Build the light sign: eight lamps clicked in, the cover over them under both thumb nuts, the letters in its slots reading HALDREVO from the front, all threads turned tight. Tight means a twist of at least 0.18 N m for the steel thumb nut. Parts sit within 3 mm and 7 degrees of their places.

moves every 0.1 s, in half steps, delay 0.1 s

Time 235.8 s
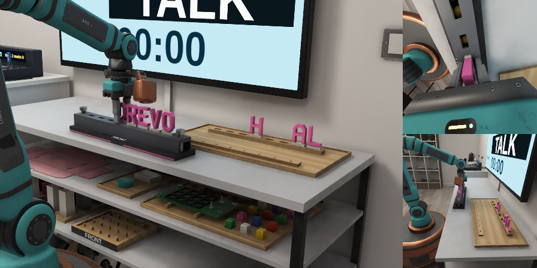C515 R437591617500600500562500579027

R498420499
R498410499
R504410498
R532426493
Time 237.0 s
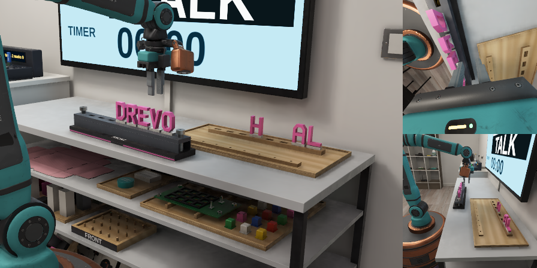C515 R467569612499600500561500579027

R654498471
R657498470
R662498470498498499500
R665498470
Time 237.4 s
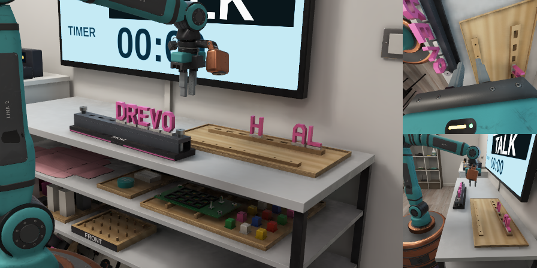C515 R493568608499600501561500579027

R668500469
R666502468
R663504468
R659506470500498497500
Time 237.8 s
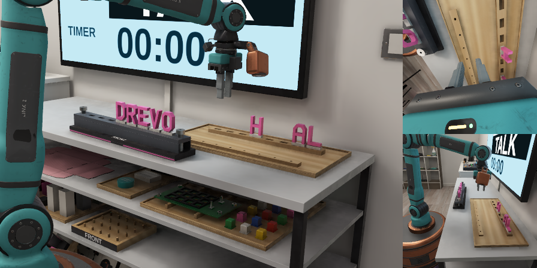C515 R520568604499600500560500580027

R652506472
R648508474
R643510474
R637516475
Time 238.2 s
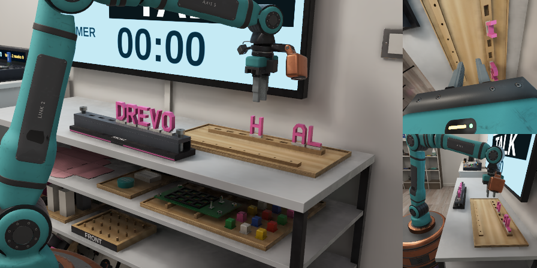C515 R546569599500600500559500580027

R630518477
R620524479
R612530480
R596540482
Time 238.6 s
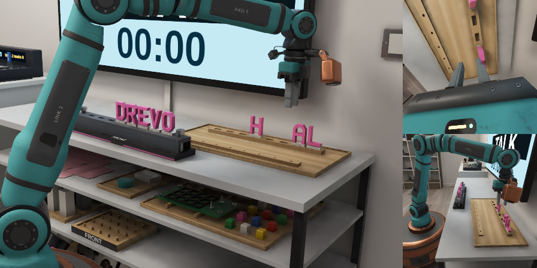C515 R569572596500600500559500580027

R581548485
R553546490500498500500
R528538495
R510524498
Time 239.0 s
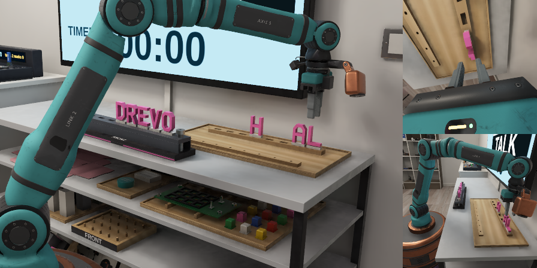C515 R584580593500600500559500581027

R501514498
hold
hold
hold
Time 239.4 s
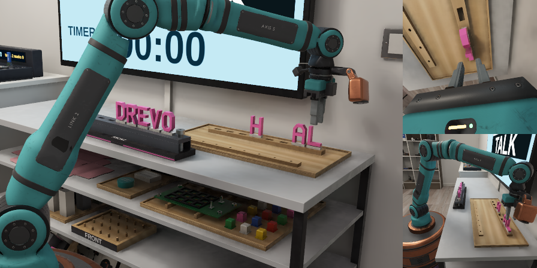C515 R585584593499600500559500581027

hold
R497510500
R496524502
R497546503
R499558502
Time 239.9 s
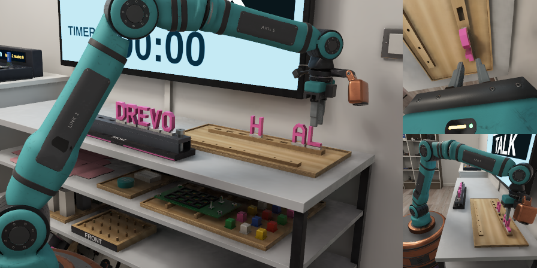C515 R585586593500600500559500581027

R497566500
R497566500
R497554500
R497538500
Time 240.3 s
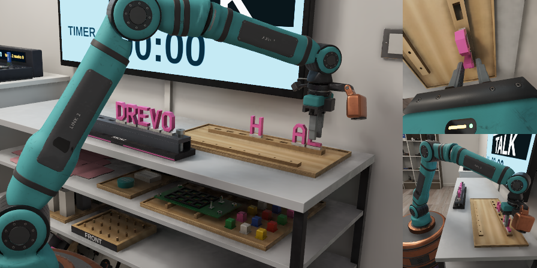C515 R585598593499600500559500581027

R498520499
hold
hold
R499498502500500497472
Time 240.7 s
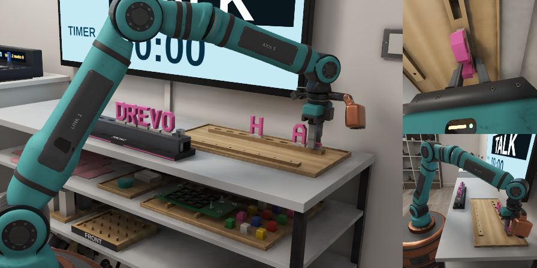C515 R585602593499600500559500581027

hold
hold
R498496499500500500500
hold
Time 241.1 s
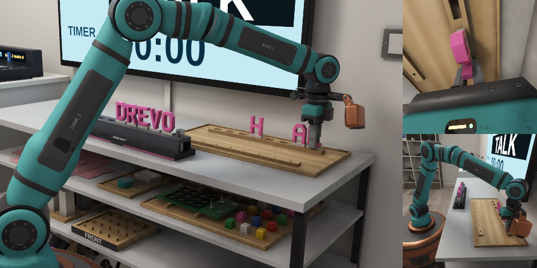C515 R585602593501600500559500581013

hold
hold
R499480502
R499460502
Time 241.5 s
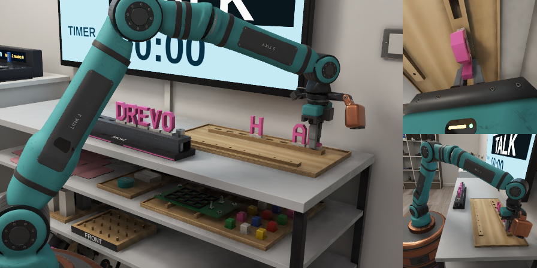C515 R585601593500600500559500581013

R497436500
R496420499
R494410500
R487408502
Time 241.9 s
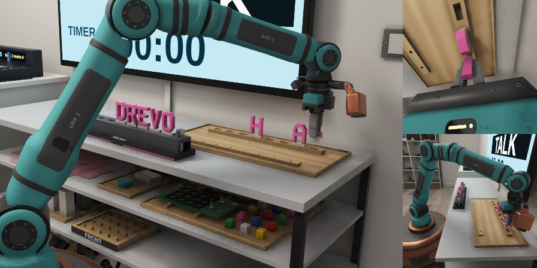C515 R585592593500600500559500581013

R467412508
R441420513
R415432517
R398446521
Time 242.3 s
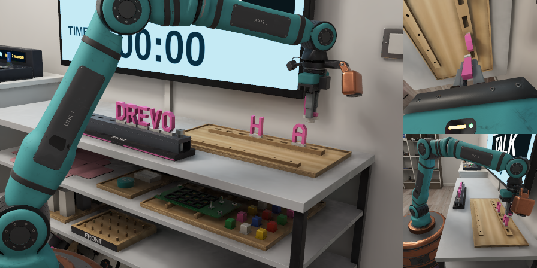C515 R577577595501600500559500581013

R383460524
R376466526500502500500
R368474529
R363478528
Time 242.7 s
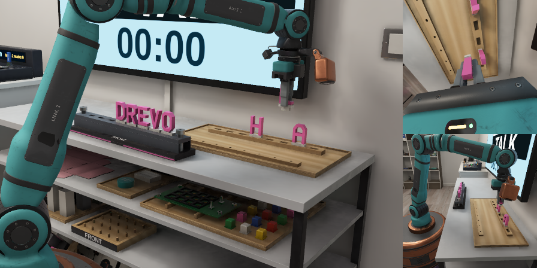C515 R560571598501600500559500581013

R358482529
R353484530500502503500
R348486531
R345490531
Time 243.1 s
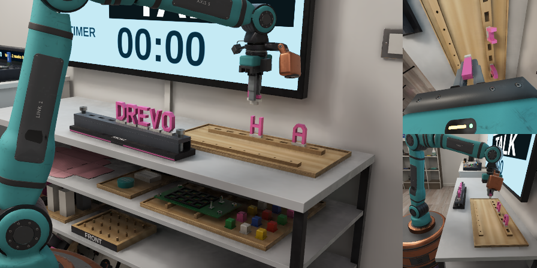C515 R536569603501600500560500580013

R341492533
R338494533
R337496534500502500500
R338498533
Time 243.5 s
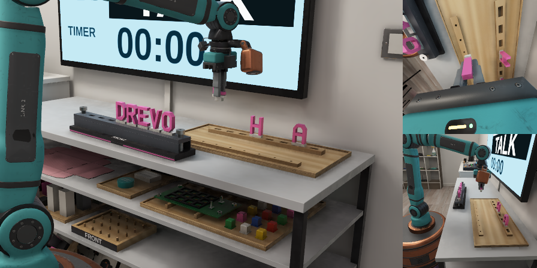C515 R510568608500600500560500580013

R339498531
R342498531
R345498531
R349500532
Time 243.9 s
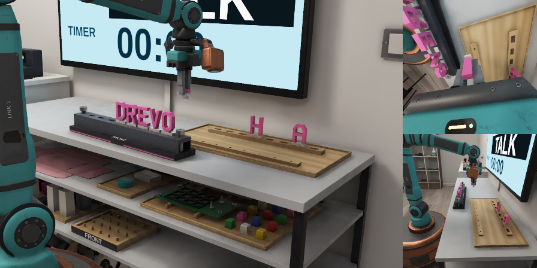C515 R480568614501600499561500579013

R355500529502502501500
R359500527
R365500527
R369502528
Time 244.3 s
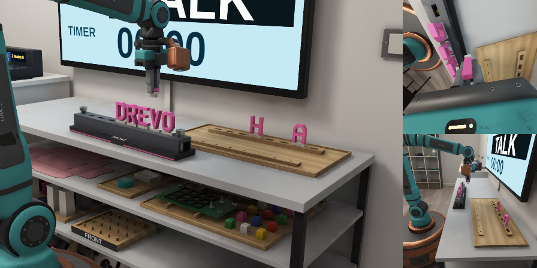C515 R457568619501600500562499579013

R374504527500500503500
R381506525
R388508523
R399514519
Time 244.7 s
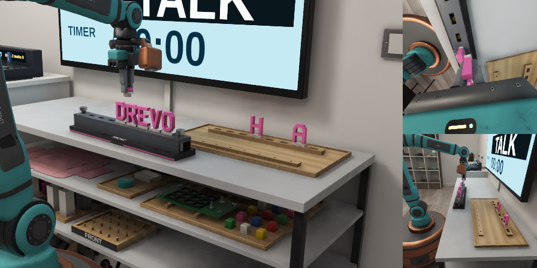C515 R439569622501600500562500579013

R430534514
R462554507
R486570504
R496572502
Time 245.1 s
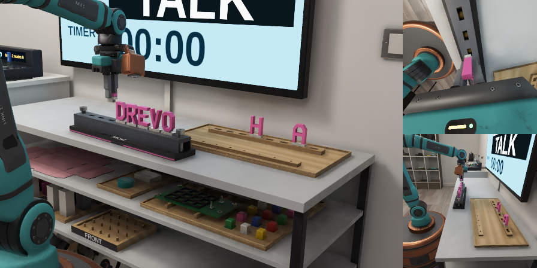C515 R428576624500600500562500579013

R498562499
R498546499
R498528499
R498514499
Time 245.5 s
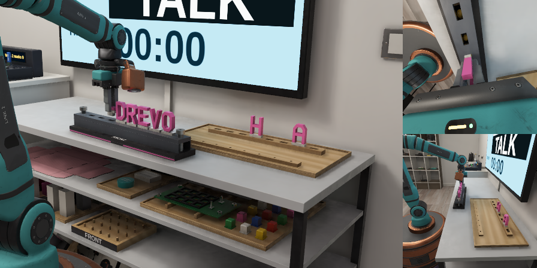C515 R428586625500600500562500579013

R498506499
hold
hold
hold
R500504497
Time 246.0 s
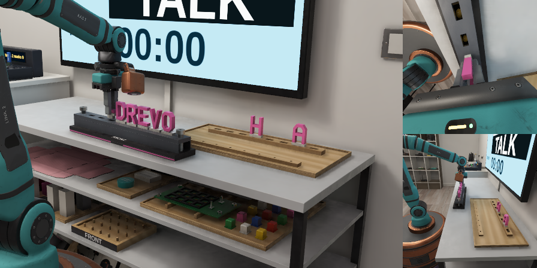C515 R428588625500600500562500579013

R501510496
R500514497
R500514497
R498516499
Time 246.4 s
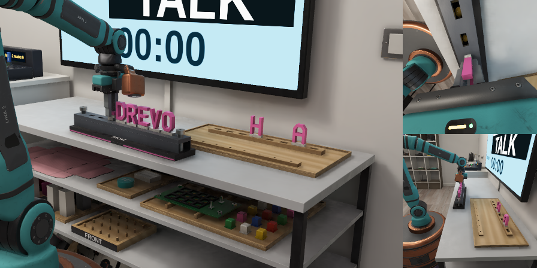C515 R428590624500600500562500579013

R498518499
hold
R498506499
hold
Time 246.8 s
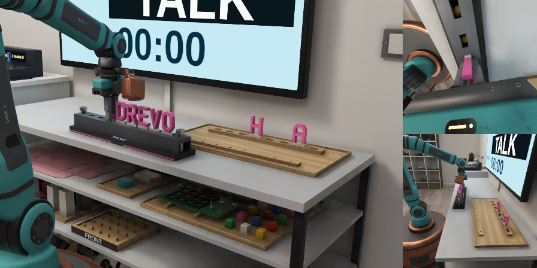C515 R428592624500600500562500579013

hold
R498502499500502500513
hold
hold
hold
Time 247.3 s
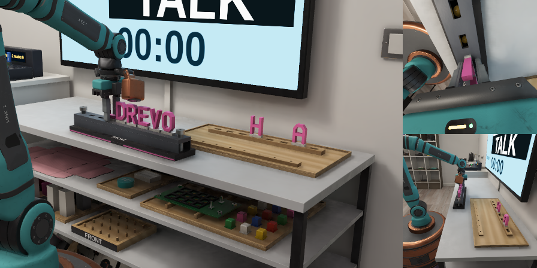C515 R428593624500600500562500578026

R500488497
R500470497
R498448499
R498428499
R498414499
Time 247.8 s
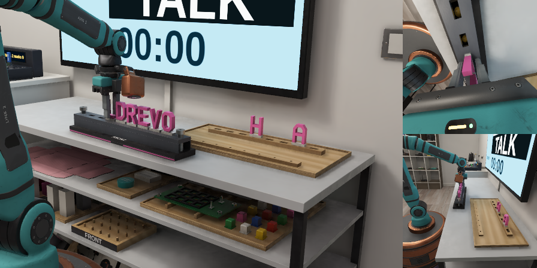C515 R428589624500600500563500578026

R498406499
R517416496
R547438490
R581460485500498500500
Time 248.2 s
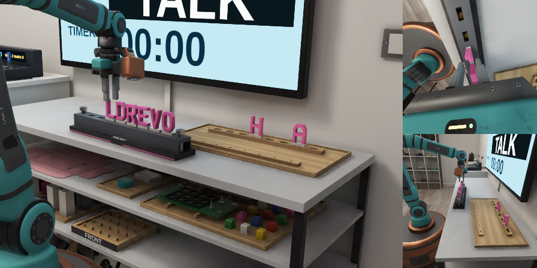C515 R428575624500600500563500578026

R606476480
R619486478
R629492475
R635494473
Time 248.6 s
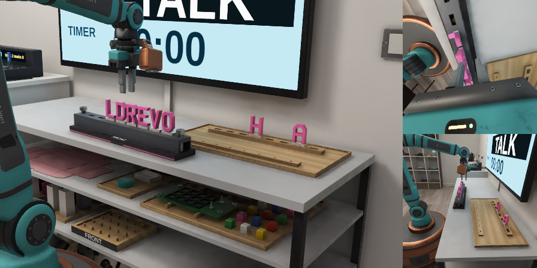C515 R444570622500600500562500579026

R642494471
R647496470500498497500
R651496471
R655498469
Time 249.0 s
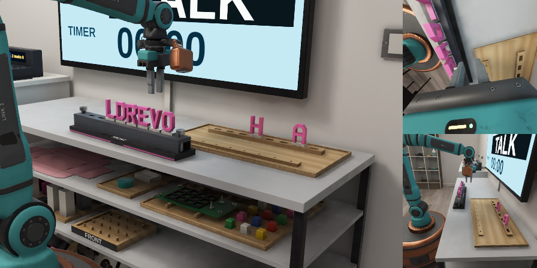C515 R467569618499600500562500579026

R659498470
R663498468
R666498468498498499500
R666500468
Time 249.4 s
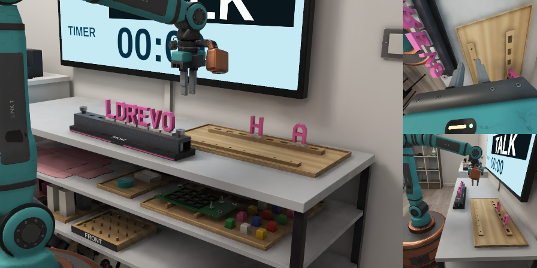C515 R493568614500600500561500579026

R665502470
R661504469
R657506470
R651508471501498498500
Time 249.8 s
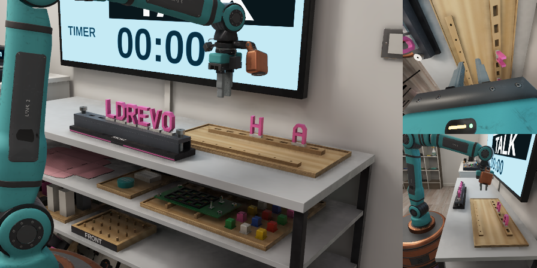C515 R520569609499600500560501580026

R647510473
R640514475
R634516475
R626522476
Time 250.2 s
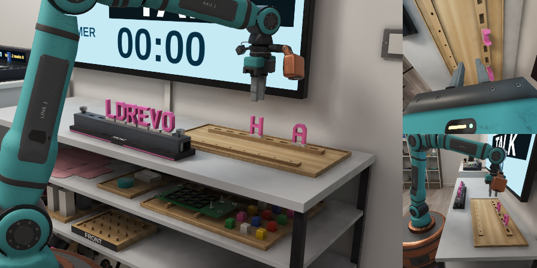C515 R548571605499600500559500580026

R619526478
R605534482
R591544483498498499500
R567546486
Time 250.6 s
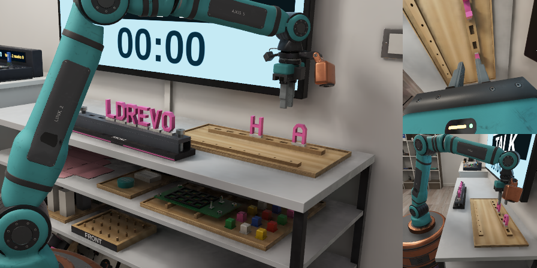C515 R566575602500600500559500580026

R539544491
R517532496
R504520498
R500510500
